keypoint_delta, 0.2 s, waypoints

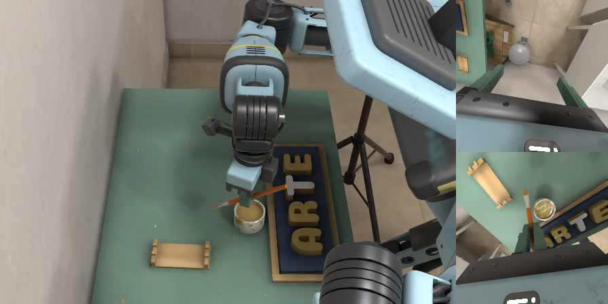R 51 888 711, -2 100 2, 37 -1 93, 9. L 124 687 275, 0 100 0, 2 0 -100, 110. Base. Camera 1016, 1 73 68, 100 -2 0

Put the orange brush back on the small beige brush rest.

R498522477450491520440492506 L500499500499501500499501500 B500500500
